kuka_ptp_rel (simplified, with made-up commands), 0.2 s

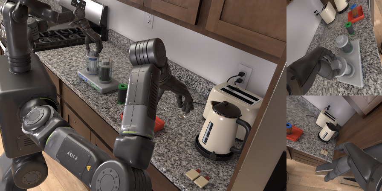R joints 121 77 -69 118 -85 104 -139, 339 -344 1271, 0 0 -100, 100 0 0, 96, tips 15 -12 123, 21 106 124, 4 106 125, -13 107 122, -28 104 102. L joints 115 75 -110 61 126 -78 -63, 459 543 1091, 1 0 -100, -68 73 0, 31, tips 17 -24 124, 22 -70 126, 3 -70 125, -13 -65 122, -28 -66 109. Torso joints 335. Base. Camera -100 -848 1702, 49 71 -51, 85 -51 11

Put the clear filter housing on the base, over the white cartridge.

L: PTP_REL {A1 -0.08, A2 0.02, A3 0.04, A4 -0.10, A5 0.13, A6 0.03, A7 0.32}
L: GRIP(16.7)
L: SET_thumb({thumb_x -2.0, thumb_y 22.2, thumb_z 11.7})
L: SET_index({index_x 0.8, index_y -13.4, index_z 5.5})
L: SET_middle({middle_x -0.1, middle_y -7.8, middle_z 3.4})
